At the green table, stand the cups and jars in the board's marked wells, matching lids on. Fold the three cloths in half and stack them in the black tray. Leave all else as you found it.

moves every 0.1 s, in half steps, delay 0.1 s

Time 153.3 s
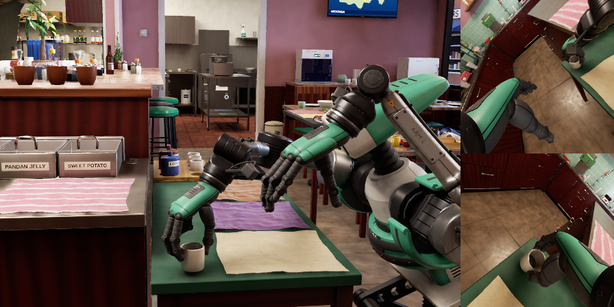C511 R482600501500600500412500452041t515517624i524574625m507573625r491541558l479540553e530566594 L530564461500600500599500512096t515512623i521394624m504394625r487393622l472396602e605576432

R509472539500506500500e497478538
R512482571500512500500t501515497r500502499l500501499e488486569
R514486589500514500500e488486586
R513488593500514498500e494488587
R515488594502516499500e501488584
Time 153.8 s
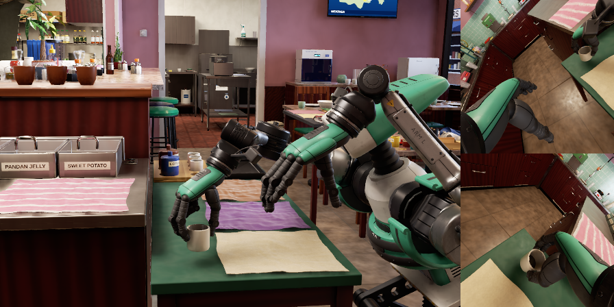C511 R485594515499600499409499458041t515517624i524574625m507572625r490543556l478542551e529561606 L530564461500600500599500512096t515512623i521394624m504394625r487393622l472396602e605576432

R516488592502516499500e504490579
R516488592502514500500e509492578
R513488593500514500500e513494579
R508494600500514498500e516500582
R500494605500512498500
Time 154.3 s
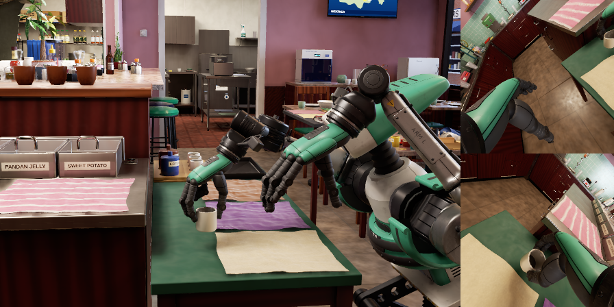C511 R488592538499600499404499471041t515517624i524574625m507572625r490543556l478542550e531559627 L530564461500600500599500512096t515512623i521394624m504394625r487393622l472396602e605576432

R498496608502510499500
R497498610502510499500
R496498608500510500500e536516584
R496498608500510500500e541516581
R498498608502510500500e544518576
